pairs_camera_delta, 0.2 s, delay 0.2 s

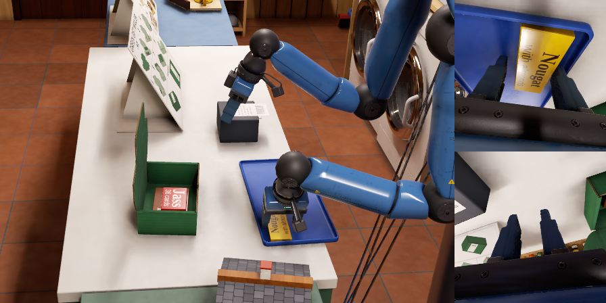R 2 -99 1860, -40 75 53, -17 51 -85, 30. L 126 165 1666, -6 57 82, -100 2 -9, 62. Base. Camera 1017, 3 -86 -51

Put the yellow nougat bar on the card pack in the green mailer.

R: position x=+0 y=+0 z=+0 | L: position x=+0 y=-1 z=+0 grip=-9 | base forward=+0 left=+0 turn_left=+0.0
